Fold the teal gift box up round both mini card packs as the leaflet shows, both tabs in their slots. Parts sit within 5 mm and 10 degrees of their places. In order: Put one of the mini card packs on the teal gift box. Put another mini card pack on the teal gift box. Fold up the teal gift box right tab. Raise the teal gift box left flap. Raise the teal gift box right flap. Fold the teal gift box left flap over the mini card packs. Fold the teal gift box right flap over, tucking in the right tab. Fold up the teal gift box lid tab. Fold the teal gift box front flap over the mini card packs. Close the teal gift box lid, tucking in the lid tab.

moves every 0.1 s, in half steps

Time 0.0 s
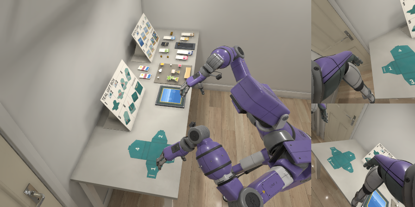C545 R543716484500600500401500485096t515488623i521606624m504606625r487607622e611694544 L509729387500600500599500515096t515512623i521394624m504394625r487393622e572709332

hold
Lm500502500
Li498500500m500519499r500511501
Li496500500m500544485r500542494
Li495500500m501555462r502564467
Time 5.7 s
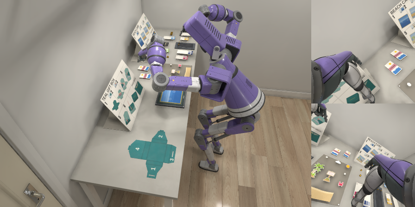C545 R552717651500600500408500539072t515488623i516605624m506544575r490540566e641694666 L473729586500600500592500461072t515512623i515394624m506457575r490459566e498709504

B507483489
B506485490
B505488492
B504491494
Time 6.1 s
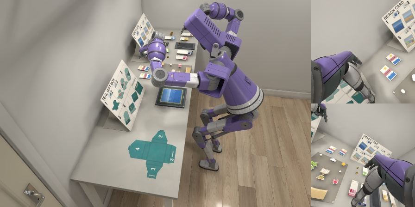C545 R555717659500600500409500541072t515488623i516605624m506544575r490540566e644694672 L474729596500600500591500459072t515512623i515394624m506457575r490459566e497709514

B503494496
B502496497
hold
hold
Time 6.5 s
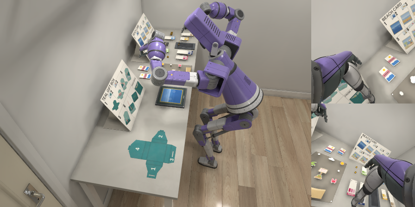C545 R556716661500600500409500542072t515488623i516605624m506544575r490540566e645694674 L474729598500600500591500458072t515512623i515394624m506457575r490459566e496709518

hold
hold
R499500504499500502500
R499500516497502505500
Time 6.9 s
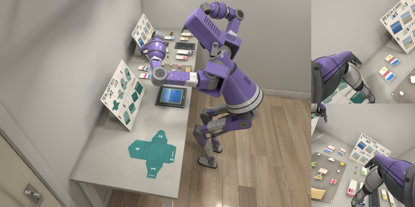C545 R556716661499600499409499542072t515488623i516605624m506544575r490540566e645695674 L474729598500600500591500458072t515512623i515394624m506457575r490459566e496709517

R495500531491506509500e503532510
R492502546486510512500e502550514
R487508557484510516500e495566518
R478518563481510516500e484582523
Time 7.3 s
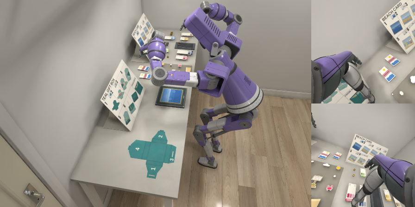C545 R553717671489599489412495548072t515488623i516605624m506544575r490540566e645706677 L474729598500600500591500458072t515512623i515394624m506457575r490459566e496709517

R466528562480508515500e471588524
R451540556478504514500e451592524
R432548545478500511500e431594522
R415550524481494509500e410582517
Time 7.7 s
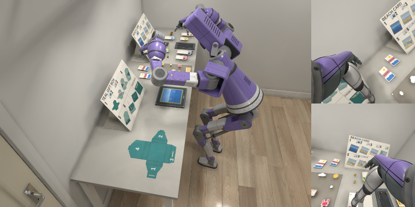C545 R541726682480594473414496550072t515488623i516605624m506544575r490540566e635725682 L474729598500600500591500458072t515512623i515394624m506457575r490459566e496710517

R402548504488490504500e397566511
R391542485492488501500e387548504
R389534466497486498500e386530499
R396524457502484497500e395514493
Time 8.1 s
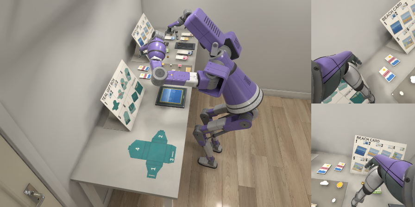C545 R519735677483592465409499541072t515488623i516605624m506544575r490540566e612736684 L474729598500600500591500458072t515512623i515394624m506457575r490459566e496709517

R408514453507484497500e403502488
R429506458508488499500e428496488
R446504465508490499500e446494489
R467500477506494499500
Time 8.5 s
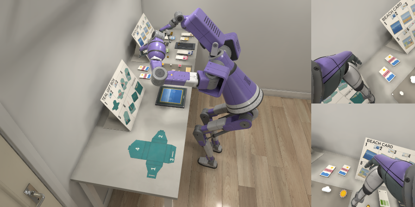C545 R505736669488594469406499533072t515488623i516605624m506544575r490540566e595736681 L474729598500600500591500458072t515512623i515394624m506457575r490459566e496709517

R485500490
hold
hold
R484512491 L497516508504498498500
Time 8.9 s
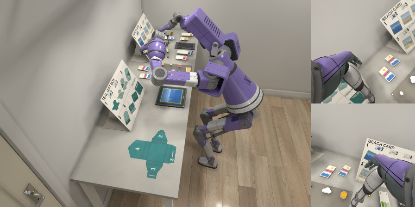C545 R503736668488595470406499533072t515488623i516605624m506544575r490540566e592735680 L474729598500600500591500458072t515512623i515394624m506457575r490459566e496709517

R464528482 L493536517507494497500
R445544474 L487554525511492495500
R434552469503500500500 L485562531513492495500
R429558462 L485572536516490494500
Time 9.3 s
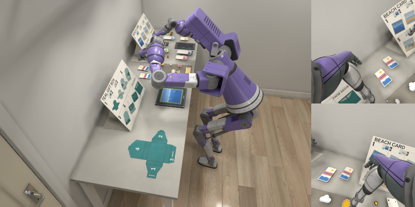C545 R491746662489595470405499532072t515488623i516605624m506544575r490540566e585739677 L472741604503600509593500463072t515512623i515394624m506457575r490459566e496716519

R426560463 L484576537518488495500
R423562461502500501500 L484580537518488495500e501546506
R424558462 L482576536518490495500
R424558462503500500500 L484578537518488495500
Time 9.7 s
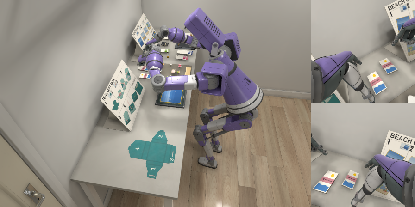C545 R475759654489595471405499532072t515488623i516606624m506544575r490540566e573744669 L468758613506597522596500471072t515512623i515394624m506457575r490459566e496726521

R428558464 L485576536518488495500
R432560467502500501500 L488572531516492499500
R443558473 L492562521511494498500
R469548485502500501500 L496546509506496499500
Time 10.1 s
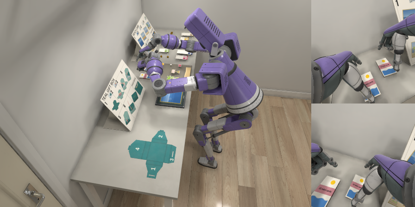C545 R462771647490595472405499532072t515488623i516606624m506544575r490540566e563746659 L466772619507595531597500477072t515512623i515394624m506457575r490459566e498737524

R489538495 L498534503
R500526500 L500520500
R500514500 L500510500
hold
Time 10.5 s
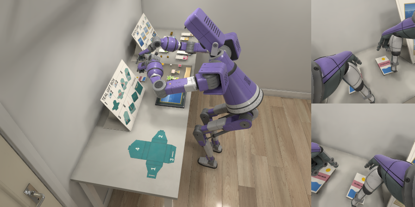C545 R461776647490596472405499532072t515488623i516606624m506544575r490540566e562749658 L466776619506595532597501477072t515512623i515394624m506457575r490459566e498740524

hold
hold
R503518500502500501500 L488514489497500500500e500498490
R504536498503502500500 L478530480e500502486
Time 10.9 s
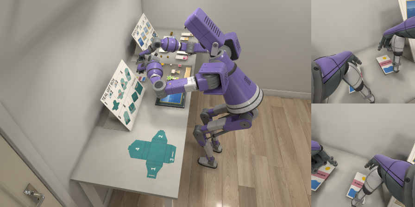C545 R462779647489596473405498532072t515488623i516606624m506544575r490540566e563749658 L464778618506595531597501478072t515512623i515394624m506457575r490459566e498739523

R503540500503502500500 L479536481497500500500
R500534500503500500500 L488536486497500500500
R500528500 L495534494
R501524498 L498528499
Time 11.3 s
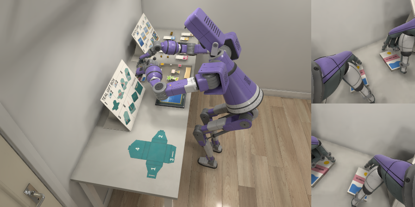C545 R462785647490596475405498532072t515488623i516606624m506544575r490540566e564752657 L461785616506595530597501477072t515512623i516394624m506457575r490459566e499742521

R500516500e503502502 L500518500
L500516500498500499500
L500514500
hold
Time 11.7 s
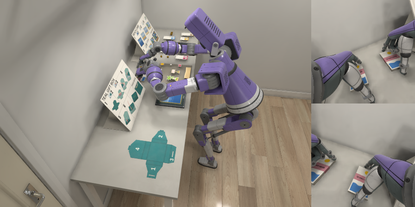C545 R462787647490596475405498532072t515487623i516606624m506544575r490540566e564753657 L461785616504595530597503477073t515512623i516391623m506457575r490459566e499743521

Li499503501
R500500500 Li498505502
hold
Li498506502
Li498506502
R497500500t500505501i500496501 L501510498t500495501i499508502
R497496500 L501508498i499507502
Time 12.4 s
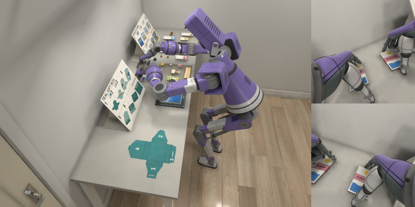C545 R462786647490596475405498532071t515488623i516604624m506544575r490540566e564753657 L461785616503595530597504477072t515511623i516392623m506457575r490459566e499743521

R497494500498500499500i500496501 L501506498t500496501
Rt500507501i500493501 Lt500493501i499510503
R500500500t499507500i499493500 L503506500t500494500i499513502
Ri499494500 Lt500495500
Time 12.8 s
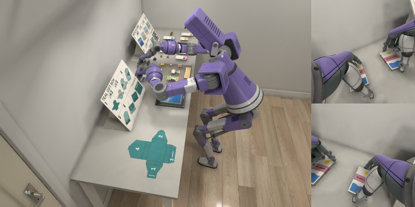C545 R462786647490596474405499532060t515495624i515597625m506544575r490540566e564752657 L461785616504595530597503477062t515503625i516395624m506457575r490459566e499743521

Rt500503501i500498501m500500499 Lt500497500i499512502
Rt501507502i501493502m500500497r500500498 Lt500495500i499511502
R500492500t501509502i501490502r500500497 L503500500i499512501
R500474500m500500497 L503482500t500496499i499511501
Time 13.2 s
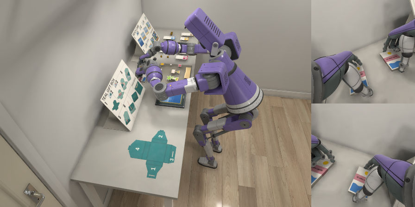C545 R462785647490596474405499532059t515496625i515597626m506544572r490540565e564752657 L461784615504595530597503477053t515498625i516402624m506457575r490459566e499742521

R499458502t500509501m501500497r500500497 L503466500t500495494i500509498
R499456502m501500497r500500497 L500458500t500496499i500505501
R500468500m500500497 L500466500t500494501i500507501m501500498r500500499
Rm500500497r500500497 Lt500502501i500501498m501500500r500501500
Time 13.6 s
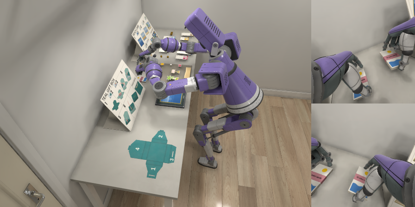C545 R462777647490596474405499532059t515496624i515596626m507544569r490540561e563749658 L462778615505595529597501478043t515493623i515412625m506457574r490459566e498739521

Lt500499494i500503492
Rm500500497r500501497 Lt500499493m500500501r500500501
R500500500 L500500500t499498493i499502492
Rm500500497r500501498 Lt500496491i500504492
